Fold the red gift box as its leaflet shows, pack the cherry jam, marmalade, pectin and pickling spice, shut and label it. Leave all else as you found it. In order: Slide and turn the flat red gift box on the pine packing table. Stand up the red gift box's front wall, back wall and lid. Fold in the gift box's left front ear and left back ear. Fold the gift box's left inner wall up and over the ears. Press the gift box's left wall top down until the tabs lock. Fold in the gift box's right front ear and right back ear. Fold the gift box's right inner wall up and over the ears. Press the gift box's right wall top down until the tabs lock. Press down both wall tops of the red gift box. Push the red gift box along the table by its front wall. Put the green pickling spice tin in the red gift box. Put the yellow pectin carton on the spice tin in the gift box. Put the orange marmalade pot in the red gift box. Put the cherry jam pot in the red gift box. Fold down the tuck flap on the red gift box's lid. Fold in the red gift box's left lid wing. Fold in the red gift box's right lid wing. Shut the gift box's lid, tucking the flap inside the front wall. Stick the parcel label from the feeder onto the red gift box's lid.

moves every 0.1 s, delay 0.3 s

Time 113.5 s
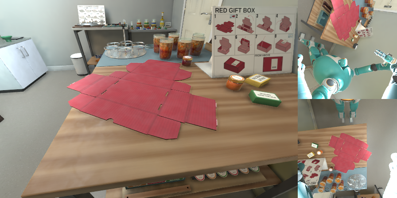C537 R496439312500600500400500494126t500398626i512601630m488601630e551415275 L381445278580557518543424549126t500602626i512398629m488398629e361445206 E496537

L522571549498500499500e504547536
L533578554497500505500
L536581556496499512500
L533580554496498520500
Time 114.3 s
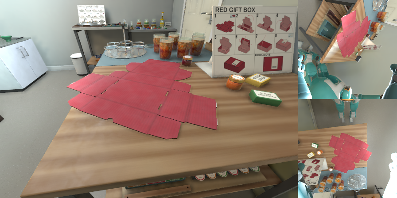C537 R496439312500600500400500494126t500398626i512601630m488601630e551415275 L393510319575563520543430557126t500602626i512398629m488398629e363483234 E496537

L520539542509506529500e523500532
L521529541512508529500e523498531
L521518540514510527500e523496528
L523508540515512525500e523493526
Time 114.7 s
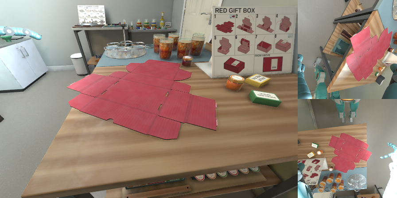C537 R496439312500600500400500494126t500398626i512601630m488601630e551415275 L402537338545587522569451553126t500602626i512398629m488398629e373486250 E496537

L525502538515513524500e523493524
L526497535516514522500e522492521
L528491533516515519500e521491518
L528489528514515517500e521491516
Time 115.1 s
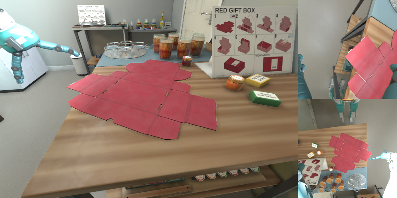C537 R496439312500600500400500494126t500398626i512601630m488601630e551415275 L411546354517593533589471536126t500602626i512398629m488398629e384485263 E496537

L529490524513514516500e519492515
L527487522512513514500e517491512
L525489517510511511500e515493510
L522489514509510509500e512493508
